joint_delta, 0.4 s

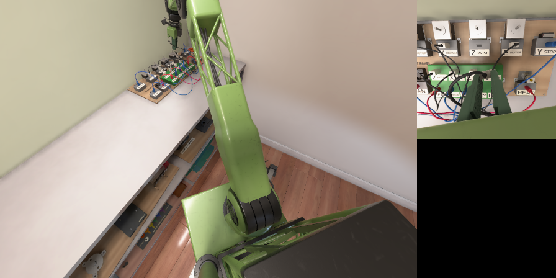R joints 1 51 61 9 62 -58, 1095 21 135, 11 14 -98, 80 -60 0, 17. Torso joints 543. Base. Head -20 55. Camera 8 171 632, 53 -19 -82, -34 -94 0

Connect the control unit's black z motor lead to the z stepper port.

R489505580643317499483 B500500500 E500500
